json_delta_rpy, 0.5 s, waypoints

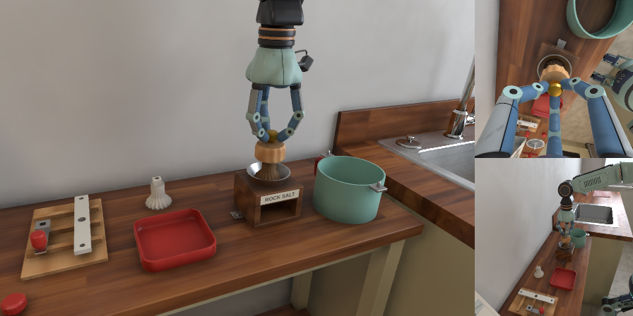R 462 -48 168, -1 1 -100, -96 26 1, 19, tips 0 -17 146, 19 9 147, -11 8 145. Base. Camera -8 287 381, 79 -45 -42, -49 -87 3

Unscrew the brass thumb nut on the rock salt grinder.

{"arm": {"position": {"x": -0.9, "y": -4.3, "z": 0.1}, "rotation": {"roll": 0.0, "pitch": 0.0, "yaw": -1.7}, "grip": 0.15, "thumb": {"thumb_x": 0.0, "thumb_y": -2.2, "thumb_z": 0.1}, "index": {"index_x": 1.9, "index_y": 1.0, "index_z": 0.1}, "middle": {"middle_x": -2.2, "middle_y": 1.6, "middle_z": 0.4}}, "base": {"forward": -0.1, "left": 0.0, "turn_left": 0.0}}
